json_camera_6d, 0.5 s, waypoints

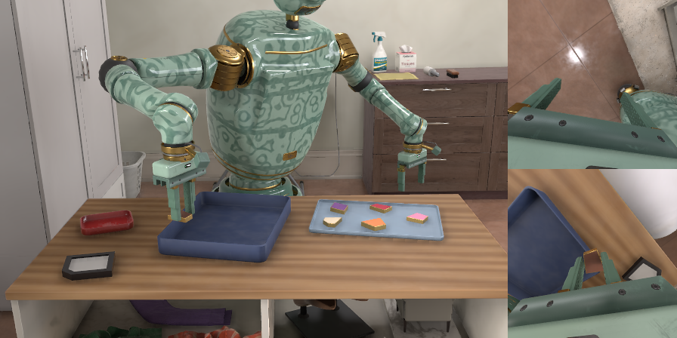R -151 90 1248, 3 95 31, -60 27 -76, 32. L 560 52 2088, 4 95 29, -74 23 -63, 110. Camera 1216, -3 -95 -30
{"right": {"position": [-0.151, 0.090, 1.248], "rotation": [0.800, 0.161, -0.578, -0.599, 0.267, -0.755], "gripper": 0.032}, "left": {"position": [0.560, 0.052, 2.088], "rotation": [0.667, 0.192, -0.720, -0.743, 0.228, -0.629], "gripper": 0.110}}

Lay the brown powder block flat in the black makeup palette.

{"right": {"position": [-0.291, 0.113, 1.222], "rotation": [0.960, 0.054, -0.276, -0.279, 0.306, -0.910], "gripper": 0.029}, "left": {"position": [0.560, 0.052, 2.088], "rotation": [0.667, 0.192, -0.720, -0.743, 0.229, -0.628], "gripper": 0.110}}
